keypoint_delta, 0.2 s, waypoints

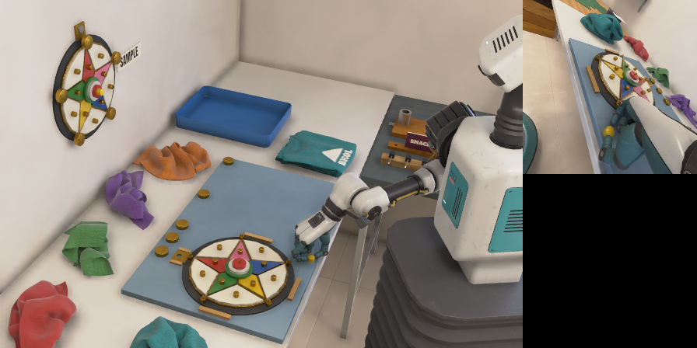R 190 1119 1279, 0 100 0, -92 0 -38, 11, tips 17 28 106, 17 66 107, 6 44 74, -10 40 67, -22 39 60. Base. Camera 1938, 3 55 83, 100 -5 0

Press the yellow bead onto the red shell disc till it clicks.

R500500500496500498504500502t500501500i500496500m500500499r500500500l500500500 B500500500
